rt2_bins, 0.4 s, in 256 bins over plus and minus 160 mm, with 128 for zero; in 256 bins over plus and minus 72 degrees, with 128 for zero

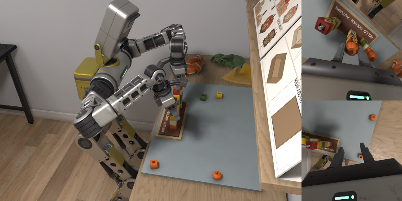R 409 -276 275, 34 16 -93, 42 -91 -1, 47. L 374 -6 231, 0 0 -100, -38 92 0, 36. Base. Camera 549 -1208 1027, -20 78 -59, 97 22 -4

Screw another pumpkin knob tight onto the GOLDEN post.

0 128 128 128 128 128 128 146 128 128 129 128 128 111 254 128 128 128
